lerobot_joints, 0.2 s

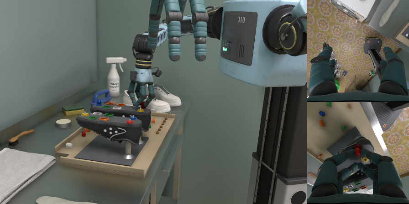R joints 68 76 -85 134 72 -78 -59, 355 -245 1076, 8 4 -100, -48 88 0, 11, tips 18 -14 130, 19 13 130, -19 5 127, -19 -5 127. L joints -11 128 20 93 -52 93 -75, 430 388 1361, 0 0 -100, 0 -100 0, 112, tips 19 66 131, 19 -66 131, -19 -66 131, -19 66 131. Torso joints 889. Base. Camera 574 853 1413, -23 -93 -28, -97 23 3
{"right_j1.pos": 67.9, "right_j2.pos": 76.5, "right_j3.pos": -84.6, "right_j4.pos": 134.3, "right_j5.pos": 72.2, "right_j6.pos": -77.8, "right_j7.pos": -59.4, "right_grip.pos": 9, "right_thumb_x.pos": 18.4, "right_thumb_y.pos": -13.6, "right_thumb_z.pos": 129.7, "right_index_x.pos": 18.6, "right_index_y.pos": 13.1, "right_index_z.pos": 129.9, "right_middle_x.pos": -18.6, "right_middle_y.pos": 5.3, "right_middle_z.pos": 127.1, "right_ring_x.pos": -18.6, "right_ring_y.pos": -5.1, "right_ring_z.pos": 127.3, "left_j1.pos": -10.8, "left_j2.pos": 128.5, "left_j3.pos": 20.3, "left_j4.pos": 93.0, "left_j5.pos": -51.9, "left_j6.pos": 93.4, "left_j7.pos": -75.0, "left_grip.pos": 100, "left_thumb_x.pos": 18.6, "left_thumb_y.pos": 66.1, "left_thumb_z.pos": 131.0, "left_index_x.pos": 18.6, "left_index_y.pos": -66.1, "left_index_z.pos": 131.0, "left_middle_x.pos": -18.6, "left_middle_y.pos": -66.1, "left_middle_z.pos": 131.0, "left_ring_x.pos": -18.6, "left_ring_y.pos": 66.1, "left_ring_z.pos": 131.0, "t1.pos": 888.8, "forward.pos": 0.0, "left.pos": 0.0, "turn_left.pos": 0.0}

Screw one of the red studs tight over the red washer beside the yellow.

{"right_j1.pos": 66.8, "right_j2.pos": 76.1, "right_j3.pos": -83.7, "right_j4.pos": 134.1, "right_j5.pos": 70.6, "right_j6.pos": -79.3, "right_j7.pos": -37.7, "right_grip.pos": 0, "right_thumb_x.pos": 18.4, "right_thumb_y.pos": 9.4, "right_thumb_z.pos": 117.7, "right_index_x.pos": 19.6, "right_index_y.pos": -21.9, "right_index_z.pos": 106.9, "right_middle_x.pos": -18.6, "right_middle_y.pos": -20.7, "right_middle_z.pos": 109.1, "right_ring_x.pos": -18.6, "right_ring_y.pos": 20.9, "right_ring_z.pos": 109.3, "left_j1.pos": -10.8, "left_j2.pos": 128.5, "left_j3.pos": 20.4, "left_j4.pos": 92.9, "left_j5.pos": -51.9, "left_j6.pos": 93.4, "left_j7.pos": -75.0, "left_grip.pos": 100, "left_thumb_x.pos": 18.6, "left_thumb_y.pos": 66.1, "left_thumb_z.pos": 131.0, "left_index_x.pos": 18.6, "left_index_y.pos": -66.1, "left_index_z.pos": 131.0, "left_middle_x.pos": -18.6, "left_middle_y.pos": -66.1, "left_middle_z.pos": 131.0, "left_ring_x.pos": -18.6, "left_ring_y.pos": 66.1, "left_ring_z.pos": 131.0, "t1.pos": 888.7, "forward.pos": -0.1, "left.pos": -0.1, "turn_left.pos": 0.0}
